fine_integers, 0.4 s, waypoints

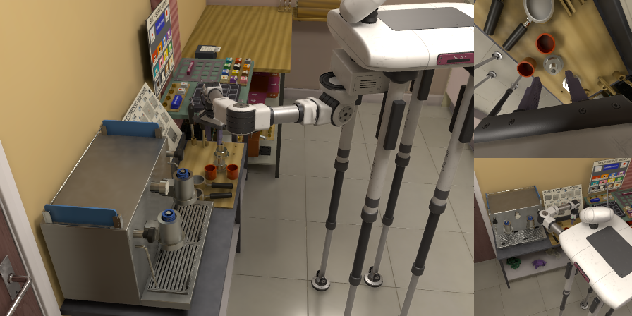R 644 -255 168, 0 0 -100, 74 -67 0, 44. Base. Camera 782 1364 1211, -12 -81 -57, -99 15 0
64425,-25494,16809,-28713,-12648,-21,4410,0,0,0

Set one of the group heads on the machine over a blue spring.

60327,-36720,9918,-27123,-15799,-77,4410,-7,2,3
